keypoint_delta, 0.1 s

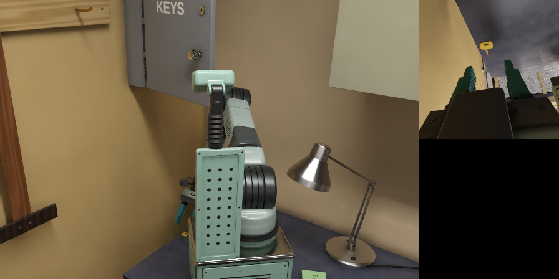R -80 825 1247, -38 76 -53, 81 0 -58, 51. Camera 877, 1 36 93, 100 -2 0

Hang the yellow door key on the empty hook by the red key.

R499503499500500501500500501
